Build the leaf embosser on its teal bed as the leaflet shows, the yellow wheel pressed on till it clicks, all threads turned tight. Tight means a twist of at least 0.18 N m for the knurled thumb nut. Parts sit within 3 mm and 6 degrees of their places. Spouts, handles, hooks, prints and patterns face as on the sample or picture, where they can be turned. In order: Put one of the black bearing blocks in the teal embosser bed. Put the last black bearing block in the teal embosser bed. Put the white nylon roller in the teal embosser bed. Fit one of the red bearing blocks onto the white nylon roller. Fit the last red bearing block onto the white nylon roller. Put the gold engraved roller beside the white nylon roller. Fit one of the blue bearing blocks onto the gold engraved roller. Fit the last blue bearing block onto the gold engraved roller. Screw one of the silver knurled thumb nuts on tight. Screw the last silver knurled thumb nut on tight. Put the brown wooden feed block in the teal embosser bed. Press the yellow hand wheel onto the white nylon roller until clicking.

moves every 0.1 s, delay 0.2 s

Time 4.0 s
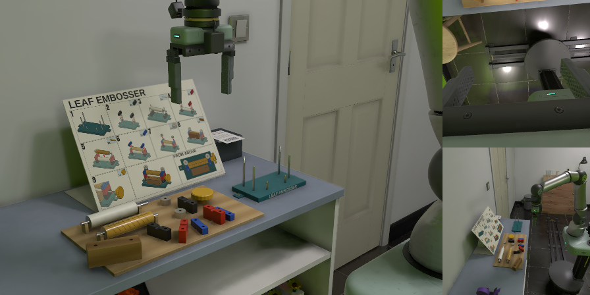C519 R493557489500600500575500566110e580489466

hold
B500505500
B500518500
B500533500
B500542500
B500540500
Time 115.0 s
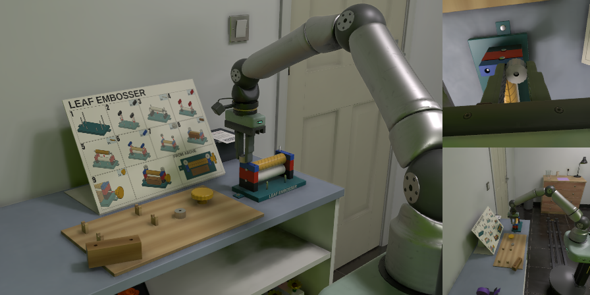C519 R517621581500600500443500582025e572528518

R500500500500551500500
R500500500500551500500
R500500500500551500500e491497494
R500500500500551500500
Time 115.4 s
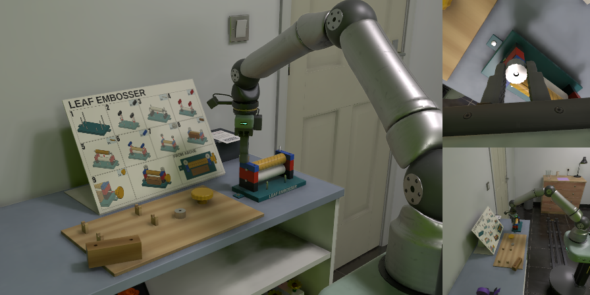C519 R517621581500600500528500596025e565525514

R500500500500551500500
R500500500500551500500
R500500500500551500500
R500500500500551500500
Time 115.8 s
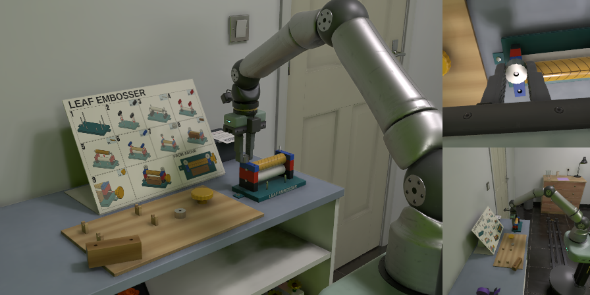C519 R517621581500600500583500556025e561524512

R500500500500551500500
R500500500500551500500
R500500500500551500500
R500500500500551500500
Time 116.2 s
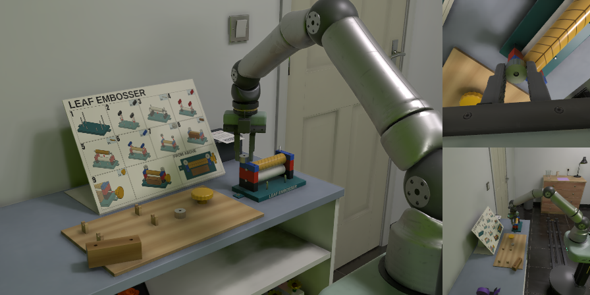C519 R517621581500600500598500481025e555523509

R500500500500551500500
R500500500500551500500
R500500500500551500500
R500500500500551500500e491502496
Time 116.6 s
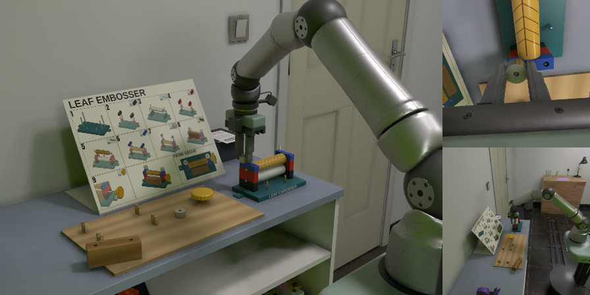C519 R517621581500600500556500417025e549524506

R500500500500494500500e502500501
hold
hold
hold
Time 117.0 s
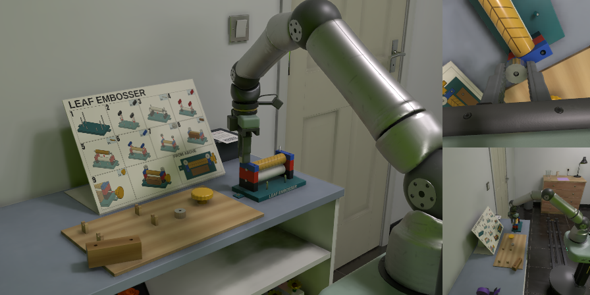C519 R517621581500600500533500406025e547524505

hold
R500500500500497500520
hold
hold
hold
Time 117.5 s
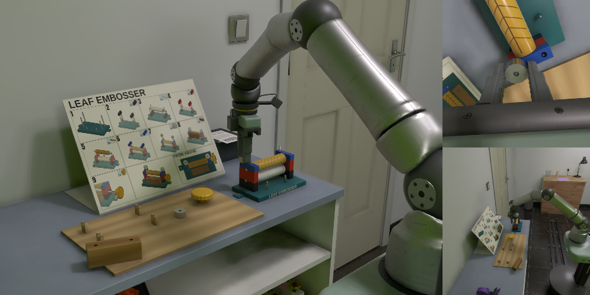C519 R517621581500600500534500406043e547524505

R500499500
R499492498500498500500
R495485494500495500500
R484485482500486500500
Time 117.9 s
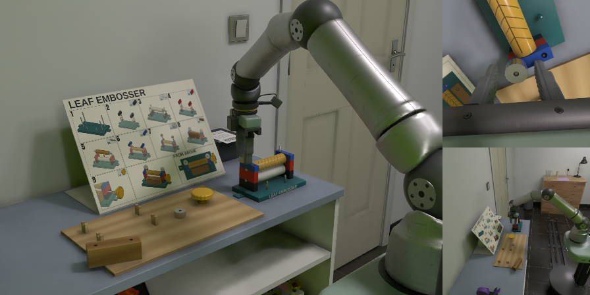C519 R517621581500600500536500407045e547524505

R471490469500475500500
R462498459500467500500
R459506454500463500500
R458510452500461500500
